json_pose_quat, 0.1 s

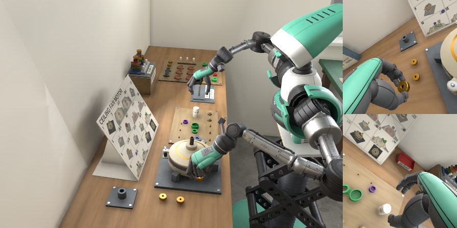R 448 -215 151, 0 1 -100, 100 1 0, 56, tips 15 11 124, 24 82 125, 7 82 126, -10 40 66, -21 39 60. L 425 374 125, -1 1 -100, -97 -24 1, 18, tips 15 -30 124, 23 -65 125, 6 -62 125, -10 -43 55, -22 -42 51. Base. Camera 455 1283 926, 7 -85 -52, -99 -10 3
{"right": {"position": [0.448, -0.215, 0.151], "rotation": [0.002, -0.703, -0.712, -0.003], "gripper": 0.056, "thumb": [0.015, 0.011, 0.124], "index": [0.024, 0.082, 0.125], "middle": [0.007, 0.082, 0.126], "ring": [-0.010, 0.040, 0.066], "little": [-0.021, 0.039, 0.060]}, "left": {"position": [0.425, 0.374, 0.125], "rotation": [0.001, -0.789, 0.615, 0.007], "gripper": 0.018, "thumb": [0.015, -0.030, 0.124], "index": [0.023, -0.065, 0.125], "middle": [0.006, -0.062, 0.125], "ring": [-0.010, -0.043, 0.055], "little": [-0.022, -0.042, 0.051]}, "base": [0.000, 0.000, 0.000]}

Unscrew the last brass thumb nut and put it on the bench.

{"right": {"position": [0.448, -0.215, 0.150], "ring": [-0.010, 0.041, 0.066]}, "left": {"position": [0.428, 0.387, 0.105], "rotation": [0.000, -0.646, 0.763, 0.004], "gripper": 0.004, "thumb": [0.016, -0.047, 0.119], "index": [0.022, -0.055, 0.122], "middle": [0.006, -0.055, 0.122], "ring": [-0.010, -0.043, 0.056], "little": [-0.021, -0.041, 0.052]}}
